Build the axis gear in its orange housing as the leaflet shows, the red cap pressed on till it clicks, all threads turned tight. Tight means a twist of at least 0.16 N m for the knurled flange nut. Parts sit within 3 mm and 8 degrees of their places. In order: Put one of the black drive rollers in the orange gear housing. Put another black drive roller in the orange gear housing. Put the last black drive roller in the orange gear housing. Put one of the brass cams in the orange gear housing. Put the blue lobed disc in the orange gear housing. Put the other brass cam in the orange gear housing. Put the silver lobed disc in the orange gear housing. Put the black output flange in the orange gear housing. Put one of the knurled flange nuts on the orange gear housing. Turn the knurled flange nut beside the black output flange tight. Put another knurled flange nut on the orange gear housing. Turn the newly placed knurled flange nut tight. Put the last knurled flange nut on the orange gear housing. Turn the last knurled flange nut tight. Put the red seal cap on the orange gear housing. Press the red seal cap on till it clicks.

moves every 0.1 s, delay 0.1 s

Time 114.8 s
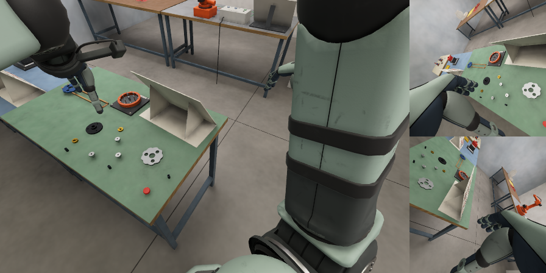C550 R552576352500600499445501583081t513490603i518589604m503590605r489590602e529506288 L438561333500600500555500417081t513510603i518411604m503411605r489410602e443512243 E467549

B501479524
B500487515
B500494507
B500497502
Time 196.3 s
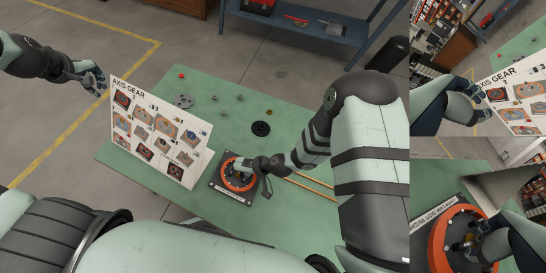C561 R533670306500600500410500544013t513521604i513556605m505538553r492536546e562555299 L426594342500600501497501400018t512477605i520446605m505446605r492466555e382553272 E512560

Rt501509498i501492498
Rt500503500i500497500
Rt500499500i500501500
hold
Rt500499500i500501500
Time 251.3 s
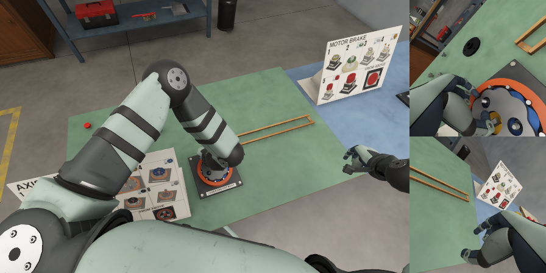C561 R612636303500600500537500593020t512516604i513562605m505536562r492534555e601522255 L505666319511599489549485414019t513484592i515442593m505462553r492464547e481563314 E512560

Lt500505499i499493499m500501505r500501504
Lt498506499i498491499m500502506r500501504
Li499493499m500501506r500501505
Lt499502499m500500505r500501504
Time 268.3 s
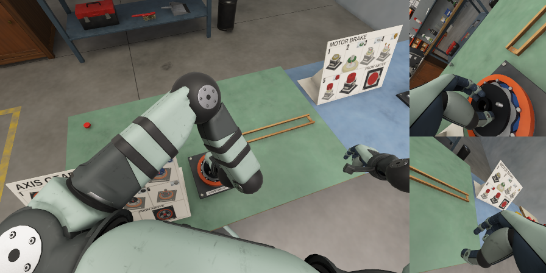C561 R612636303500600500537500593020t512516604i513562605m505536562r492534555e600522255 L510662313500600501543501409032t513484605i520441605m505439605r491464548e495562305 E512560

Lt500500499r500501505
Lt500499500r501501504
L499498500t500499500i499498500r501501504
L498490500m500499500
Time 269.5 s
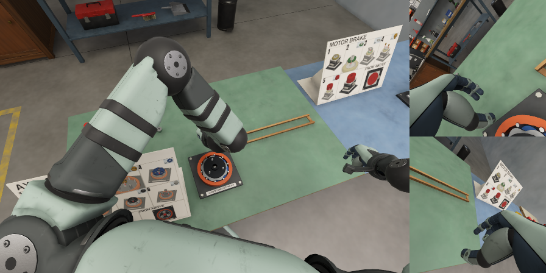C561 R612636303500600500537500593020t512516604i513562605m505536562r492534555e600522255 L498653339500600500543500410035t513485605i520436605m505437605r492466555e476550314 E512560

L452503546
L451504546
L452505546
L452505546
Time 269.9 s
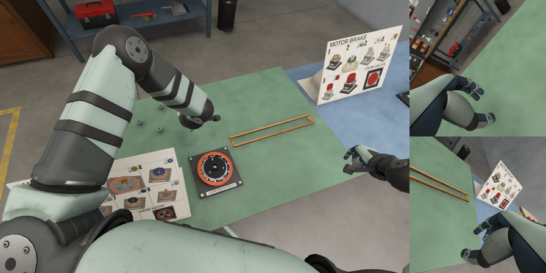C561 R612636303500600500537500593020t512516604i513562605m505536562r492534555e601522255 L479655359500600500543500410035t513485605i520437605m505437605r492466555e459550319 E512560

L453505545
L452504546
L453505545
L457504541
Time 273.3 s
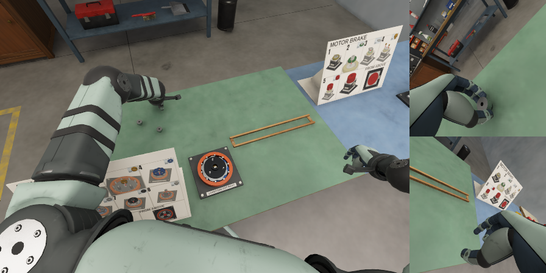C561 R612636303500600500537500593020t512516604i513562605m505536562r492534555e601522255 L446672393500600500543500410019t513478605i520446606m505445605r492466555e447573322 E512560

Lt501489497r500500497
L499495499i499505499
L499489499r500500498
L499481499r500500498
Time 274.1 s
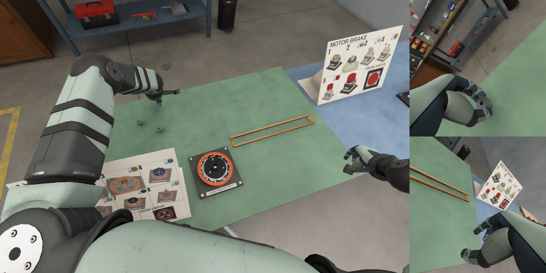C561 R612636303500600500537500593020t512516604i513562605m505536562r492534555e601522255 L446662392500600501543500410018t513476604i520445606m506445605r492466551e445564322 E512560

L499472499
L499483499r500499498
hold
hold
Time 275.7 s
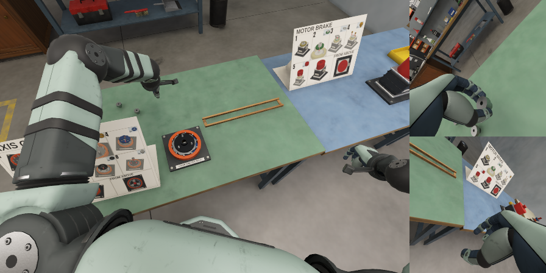C560 R612637303500600500537500593020t512516604i513562605m505536562r492534555e600522256 L445650393500600501543501410018t513476604i520445606m506445605r491464547e441555321 E512560

B495490500
hold
hold
hold
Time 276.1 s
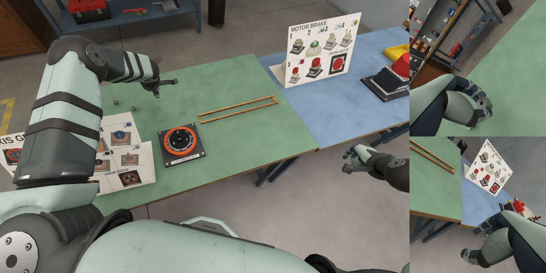C561 R612636303500600500537500593020t512516604i513562605m505536562r492534555e600522256 L445651393500600500543500410018t513476604i520445606m506445605r491464547e442556321 E512560

hold
hold
hold
hold
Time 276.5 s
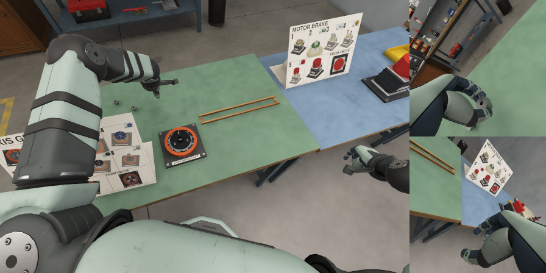C561 R612636303500600500537500593020t512516604i513562605m505536562r492534555e601522255 L446650393500600501543501410018t513476604i520445606m506445605r491464547e442555320 E512560

hold
L500500496
L502499492
L505498486
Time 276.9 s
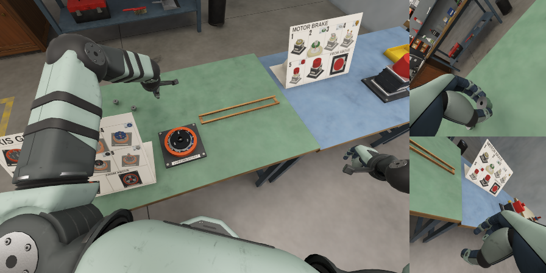C561 R612636303500600500537500593020t512516604i513562605m505536562r492534555e601522255 L446651391500600500543500409018t513476604i520445606m506445605r491464547e442555320 E512560

L507498481500499500500
L511499473
L514500464500499500500
L518500456500499500500
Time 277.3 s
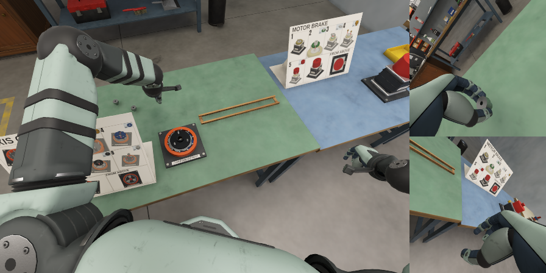C561 R612636303500600500537500593020t512516604i513562605m505536562r492534555e601522255 L451651381500600501544500410018t513476604i520445606m506445605r491464547e442549319 E512560

L519500450500499500500
L521500447500498500500
L521499448
L521500448t500489497i500506498m499507498
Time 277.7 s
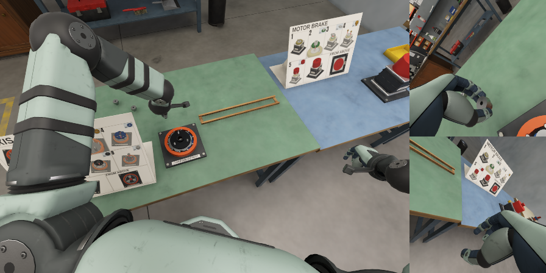C561 R612636303500600500537500593020t512516604i513562605m505536562r492534555e601522255 L460651360500600501545501411018t513476604i520445606m506445605r491464547e446544317 E512560

L520501449499499500500t500488497
L518502454499498500500
L515504460t500489497i499505498
L510508472t501490498i499504499m500506498
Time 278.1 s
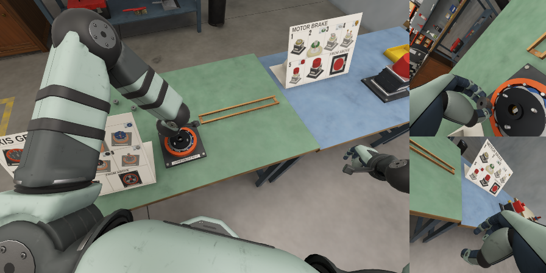C561 R612637303500600500537500593020t512516604i513562605m505536562r492534555e601522255 L468652341500600500547500412017t512476605i521446605m505446606r491464547e457544317 E512560

L505511485
L502509494
hold
L498500499
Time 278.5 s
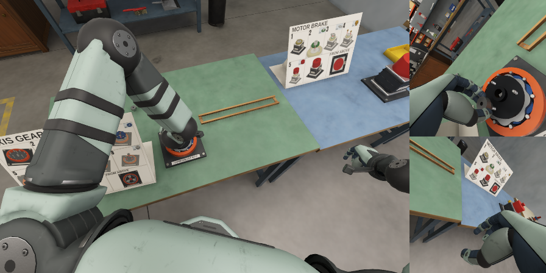C561 R612637303500600500537500593020t512516604i513562605m505536562r492534555e601522255 L469655337500600500547500412018t513476605i520446605m505446606r491464547e461547317 E512560

hold
hold
L499502499
R499499499 L498505498
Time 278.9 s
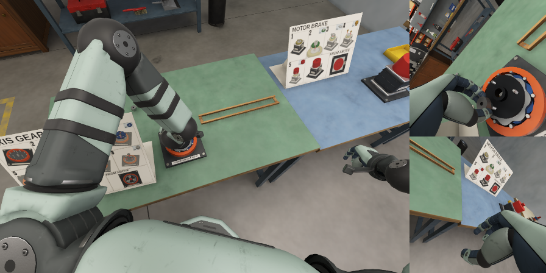C561 R612637303500600500537500593020t512516604i513562605m505536562r492534555e601522255 L469655337500600500547500412018t513476605i520446605m505446606r491464547e461547317 E512560

L498507498
L498506499
hold
L499501500
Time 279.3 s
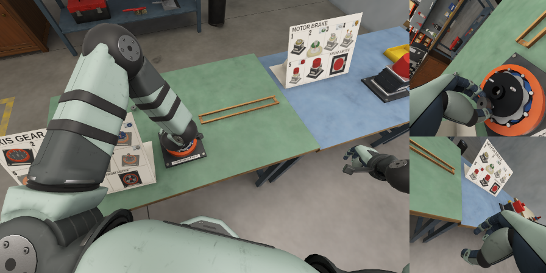C561 R612637303500600500537500593020t512516604i513562605m505536562r492534555e601522255 L469658337500600500547500412018t513476605i520446605m505446606r491464547e461550318 E512560

hold
hold
hold
hold
L499500499501509500500
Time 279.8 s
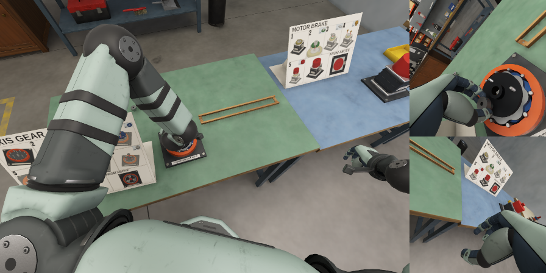C561 R612636303500600500537500593020t512516604i513562605m505536562r492534555e601522255 L469658337500600500547500412018t513477605i520446605m505446606r491464547e461550318 E512560

L499500499501520500500e482498502
L499501499500529499500t501488496m500505498e475492501
L498501499499533499500t500487496i499505498e478485497
L499500499500534500500t500485495i499506498m500505498e483482495
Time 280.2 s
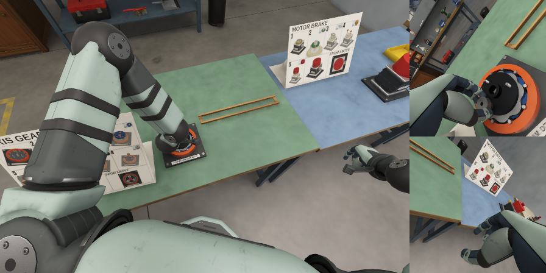C561 R612636303500600500537500593020t512516604i513562605m505536562r492534555e601522255 L469659337500600500518500402018t513477605i520446605m505447605r491464547e454546318 E512560

L499500499500534500500t500484495m500505498e476487496
L500500499500533499500t500485496i499507498
L500499499500528499500
L499499500500516499500
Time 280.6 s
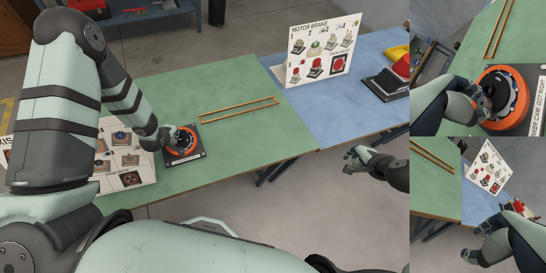C561 R612637303500600500537500593020t512516604i513562605m505536562r492534555e601522256 L469659337499600500476500403017t513476605i520446605m505447605r491464547e446543317 E512560

hold
L500499499
hold
Lt500491498i499504499m500503499
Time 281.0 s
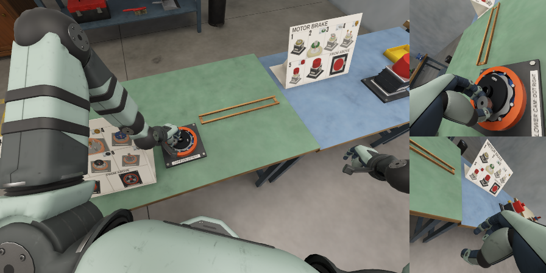C561 R612637303500600500537500593020t512516604i513562605m505536562r492534555e601522255 L469659337500600501463500407017t513476605i521446605m505447605r491464547e441543317 E512560

Lt500498500i500501500m500501500
Lt500501500i500499500m500499500
hold
Li500499500m500499500
Lt500501500i500499500m500499500
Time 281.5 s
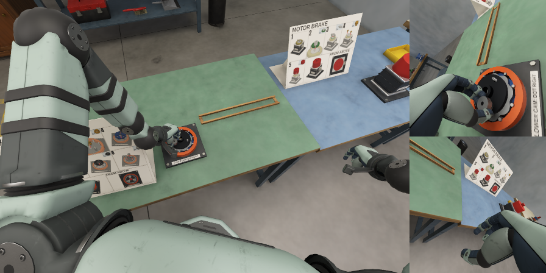C561 R612637303500600500537500593020t512516604i513562605m505536562r492534555e601522255 L469659337500600500463500407021t513478605i521444605m505445605r491464547e441543317 E512560

Lt500504500i500496500m500495500
Lt500508499i500492500m500490499r500501503
Lt500508499i500491500m500491500r501502505
Li499495500r501502506
Lt500502500r500501505
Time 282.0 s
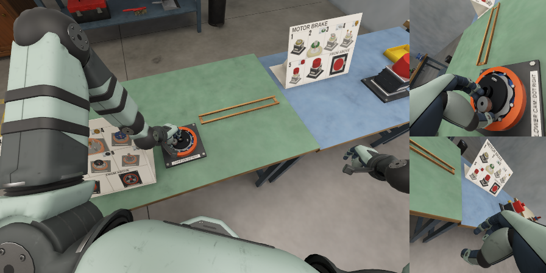C561 R612637303500600500537500593020t512516604i513562605m505536562r492534555e601522255 L469659337500600500463500407036t513485604i521436605m505436605r491466550e441543317 E512560

Lr500500504
L499500503
L498500513
L498500520
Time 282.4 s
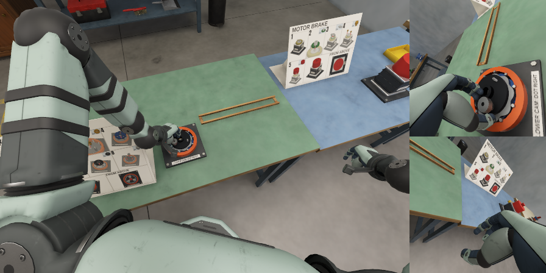C561 R612637303500600500537500593020t512516604i513562605m505536562r492534555e601522255 L469659338500600500463500407038t513486604i520436605m505435605r492466555e441543317 E512560

L499500518
L503499515
L508499511t500493500
L513499506t502491500
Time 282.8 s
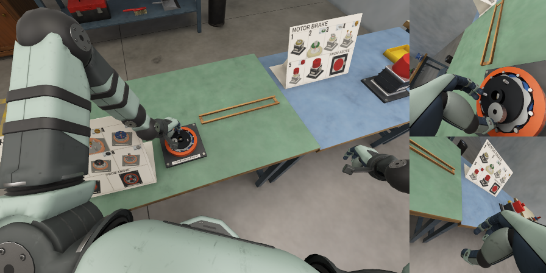C561 R612637303500600500537500593020t512516604i513562605m505536562r492534555e602522256 L470659346500600500463500407043t509491604i520436605m505435605r492466555e443543317 E512560

L515499500t504491500
L514499494t507492500
L510500488t508497500
L504500484t508501500
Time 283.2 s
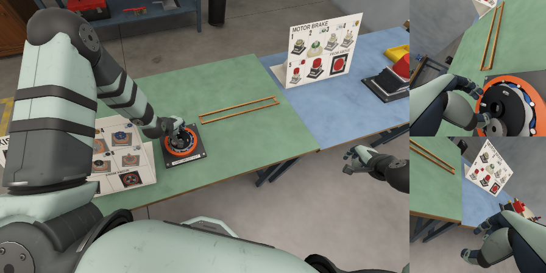C561 R612637303500600500537500593020t512516604i513562605m505536562r492534555e601522255 L474659345500600501463501407030t511478604i520436605m505435605r492466555e446543317 E512560

L498500484t506505501
L492501486t504508501
L487501491t501510501
L485501497t497511501
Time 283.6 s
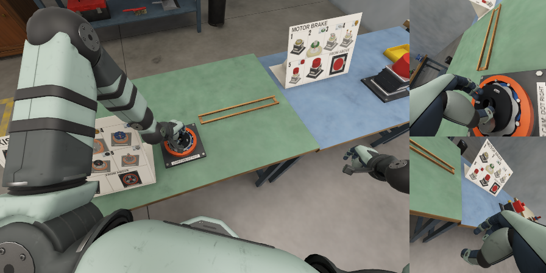C561 R612637303500600500537500593020t512516604i513562605m505536562r492534555e601522255 L473659341500600501463501407030t519478603i520436605m505435605r492466555e445543317 E512560

L485501503t494511501
L488501508
L493500513t492503500
L500499514t491497500
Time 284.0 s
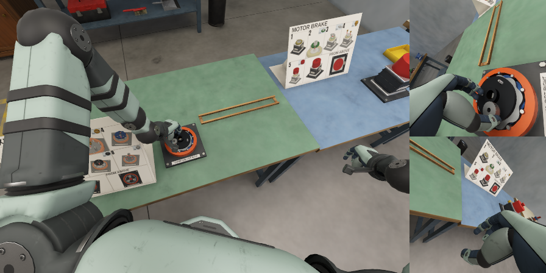C561 R612637303500600500537500593020t512516604i513562605m505536562r492534555e601522256 L469659343500600500463500407046t518494605i520436605m505435605r492466555e442543317 E512560

L507499511t492493500
L512499506t496489500
L514499501t501488500
L513499495t506488500
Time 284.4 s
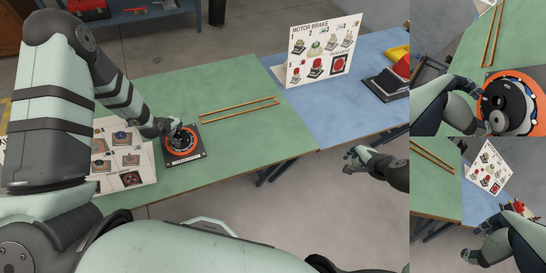C561 R612637303500600500537500593020t512516604i513562605m505536562r492534555e602522255 L471659346499600500463500407044t504493604i520436605m505435605r492466555e444544317 E512560

L511499489t509490501
L506500484t511496501
L499500483t511502501
L493501485t509507501
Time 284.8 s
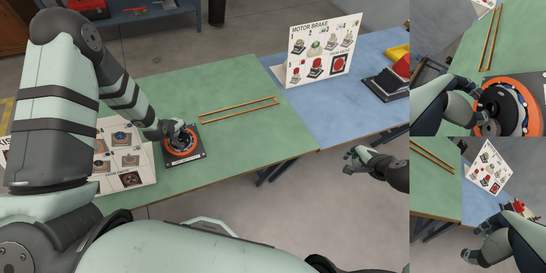C561 R612637303500600500537500593020t512516604i513562605m505536562r492534555e601522255 L474659343500600501463501407026t512474603i520436605m505435605r492466555e446543317 E512560

L487501490t505511502
L484502496t501514502
L484502502t496515502
L486502507t492515501
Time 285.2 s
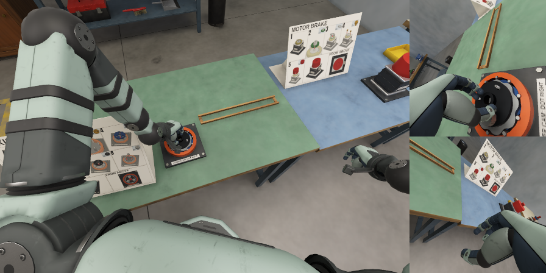C561 R612637303500600500537500593020t512516604i513562605m505536562r492534555e601522256 L471659341501600500463500407034t525482604i520436605m505435605r492466555e442543317 E512560

L490501512t489511501
L497500514t487503500
L505500513t488495500
L511500508t490489500
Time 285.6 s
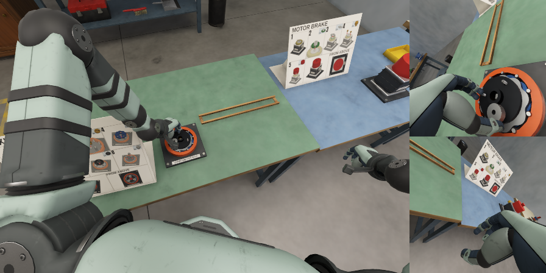C561 R612636303500600500537500593020t512516604i513562605m505536562r492534555e602522256 L470659346500600500463500407052t512500604i520436605m505435605r492466555e444544317 E512560

L514499502t495486500
L514499496t502484500
L512499490t508485500
L507499485t512488501
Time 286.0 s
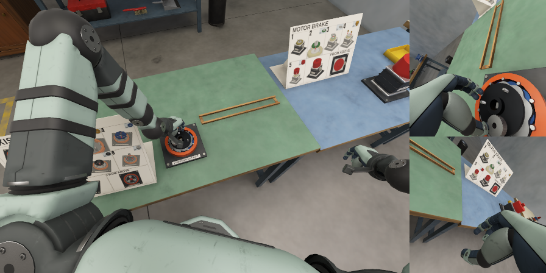C561 R612637303500600500537500593020t512516604i513562605m505536562r492534555e602522255 L473659346499600501463501407040t499488603i520436605m505435605r492466555e446544317 E512560

L502499483t513494501
L497500484t514502502
L490500487t513509503
L487501491t511515503
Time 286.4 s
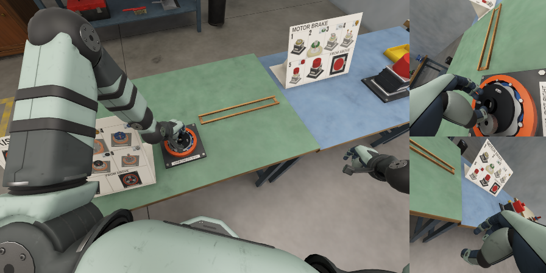C561 R612637302500600500537500593020t512516604i513562605m505536562r492534555e601522255 L472659341500600501463501407020t514468601i520436605m505435605r492466555e444543316 E512560

Lt507521504
Lt503526504
Lt498529504
Lt496529503
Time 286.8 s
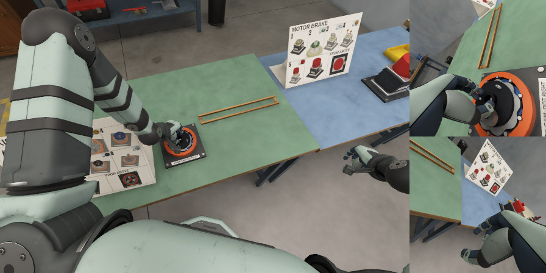C561 R612637302500600500537500593020t512516604i513562605m505536562r492534555e601522255 L471659341501600501463501407028t525476602i520436605m505435605r492466555e443543316 E512560

Lt493521501
Lt492503500
L499500500t492491500
L500498499t494487500
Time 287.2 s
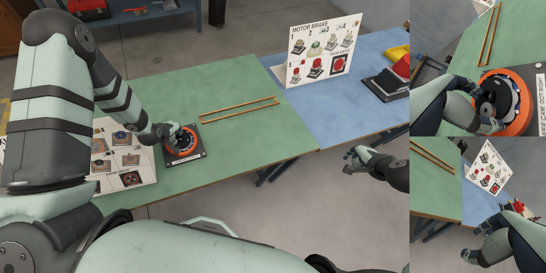C561 R612637303500600500537500593020t512516604i513562605m505536562r492534555e601522255 L471659341500600500463500407050t517498605i520436605m505435605r492466555e444544317 E512560

L500495499
L499492499t499493500
L499490500t500493499
L499490500t501493499
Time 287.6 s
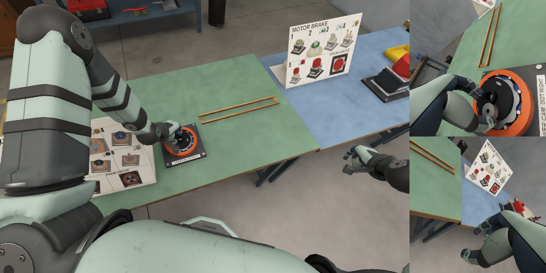C561 R612637303500600500537500593020t512516604i513562605m505536562r492534555e601522256 L471657341500600500463500407040t512488605i520436605m505435605r492466555e443541316 E512560

L500491500t501495499
L499493499t501500500
L499495498t500501500
Lt500502501
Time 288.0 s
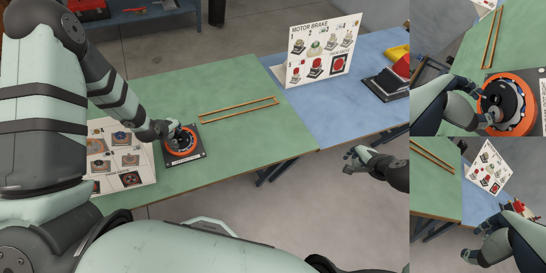C561 R612637303500600500537500593020t512516604i513562605m505536562r492534555e601522255 L470654340500600500463500407036t513485604i520436605m505435605r492466555e443538314 E512560

hold
Lt500501500
L499501498
L497503492
L496506488
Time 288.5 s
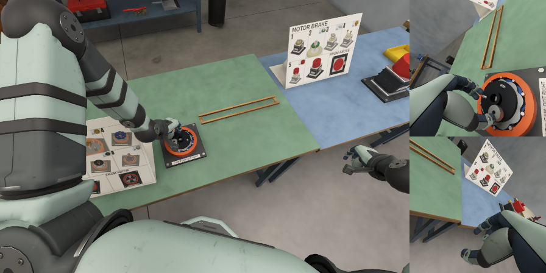C561 R612637303500600500537500593020t512516604i513562605m505536562r492534555e601522255 L470654340500600500463500407038t513486604i520436605m505435605r492466555e442539315 E512560

L496508492
L498510497
L499510499
L500509499
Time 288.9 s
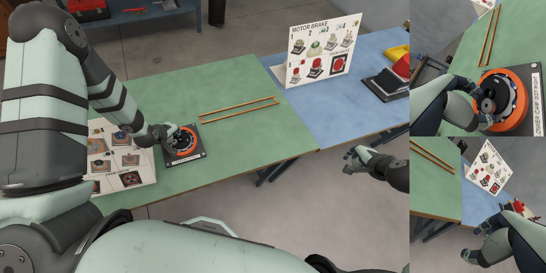C561 R612637303500600500537500593020t512516604i513562605m505536562r492534555e601522255 L469658337500600500463500407038t513486604i520436605m505435605r492466555e442543317 E512560

L500505499
hold
hold
L498499509
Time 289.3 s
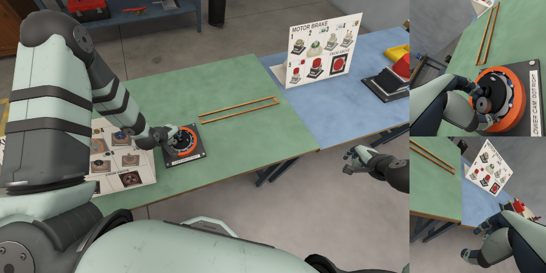C561 R612637303500600500537500593020t512516604i513562605m505536562r492534555e601522255 L469660337500600500463500407038t513486604i520436605m505435605r492466555e442544317 E512560

L497499519
L499499521
L501499517
L507499512t501493500
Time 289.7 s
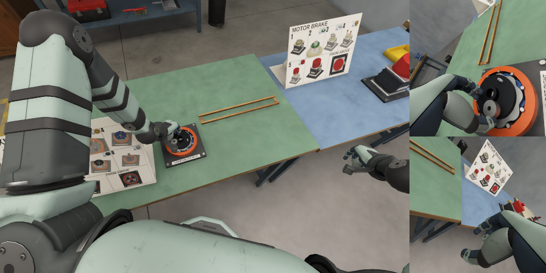C561 R612637303500600500537500593020t512516604i513562605m505536562r492534555e601522256 L469660344500600500463500407045t511493604i520436605m505435605r492466555e443544317 E512560

L511499508t502491500i500498500
L515499503t504490500
L515500497t507491500i501495501
L512500490t509494501i500499501
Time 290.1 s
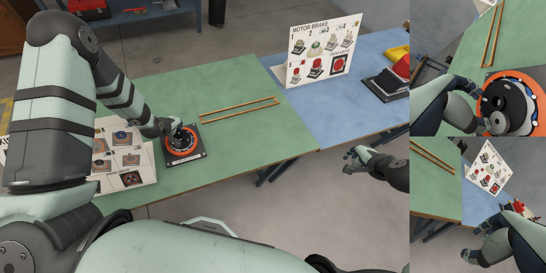C561 R612637303500600500537500593020t512516604i513562605m505536562r492534555e602522255 L473660347500600501463501407036t507484604i520436605m505435605r492466555e447544317 E512560

L506500485t509499501
L499500484t505502501i500501500
L493500486t503505501
L489500492t500505500
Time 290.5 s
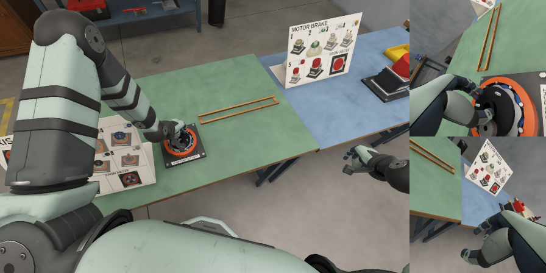C561 R612637303500600500537500593020t512516604i513562605m505536562r492534555e601522255 L474660342500600500463500407032t516480604i520435606m505435605r492466555e447544317 E512560

L486500497t497506500
L486500504t494506500
L487500509t493505500
L491500513t491502500
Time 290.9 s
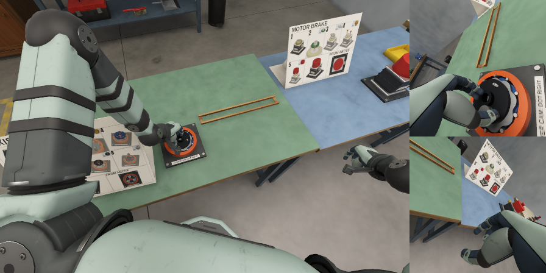C561 R612637303500600500537500593020t512516604i513562605m505536562r492534555e601522255 L471660341500600500463500407038t521487605i520436606m505435605r492466555e444544317 E512560

L496499515t491497500
L503499514t490491499
L510499511t493487499
L514499506t498485499
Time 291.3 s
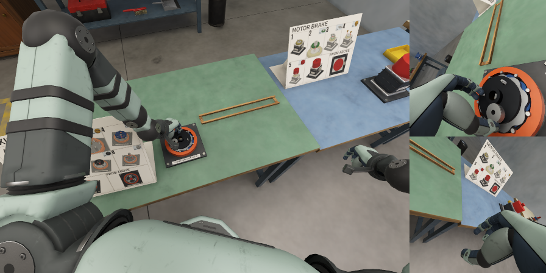C561 R612636303500600500537500593020t512516604i513562605m505536562r492534555e602522256 L470660345500600500463500407047t510497604i520438605m505435605r492466555e444544318 E512560

L515499498t503486500
L512499491t507490500
L507499486t509495501
L500500484t509501501e497501500
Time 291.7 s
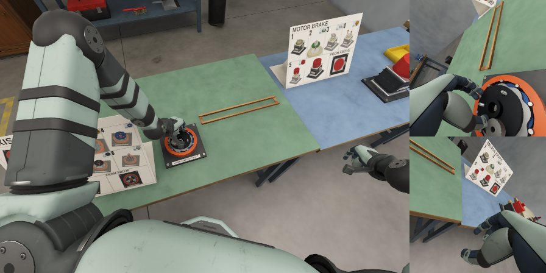C561 R612637303500600500537500593020t512516604i513562605m505536562r492534555e601522255 L475660345500600501463500407028t506477602i520436605m505435605r492466555e447544317 E512560

L495500483t509507502
L488500487t506510502
L483501490t503514502
L484501492t498514502
